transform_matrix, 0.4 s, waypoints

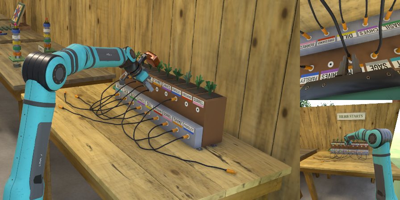R 767 462 989, 65 7 -75, -11 99 -1, 12. Base. Camera -48 -1141 1547, 43 84 -32, 90 -44 5
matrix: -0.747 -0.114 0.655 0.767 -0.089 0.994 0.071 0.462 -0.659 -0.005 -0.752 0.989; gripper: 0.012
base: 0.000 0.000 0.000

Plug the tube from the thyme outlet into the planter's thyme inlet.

matrix: -0.748 -0.114 0.654 0.783 -0.089 0.994 0.071 0.464 -0.658 -0.005 -0.753 0.988; gripper: 0.000
